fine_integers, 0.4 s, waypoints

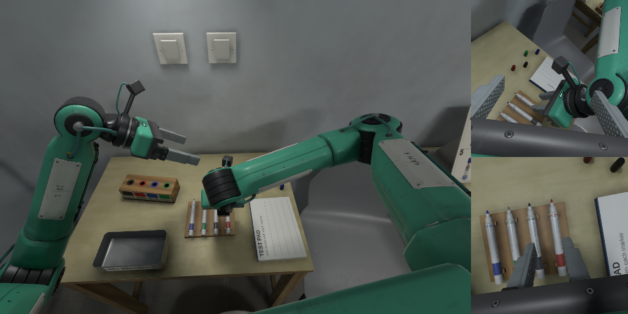R 476 -50 850, 37 -5 -93, -13 -99 0, 33. L 513 27 1069, 7 -81 -58, -93 -26 26, 110. Base. Head -11 46. Camera 134 -16 1416, 68 -14 -72, -20 -98 0
47620,-4965,84966,30537,-2068,5907,3325,51276,2678,106900,19088,-12605,7292,11000,0,0,0,-2007,8003

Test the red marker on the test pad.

47643,-4964,84991,30545,-2072,5913,3325,52757,4333,101907,23141,-10896,6161,10700,-8,-7,-4,-2011,8003
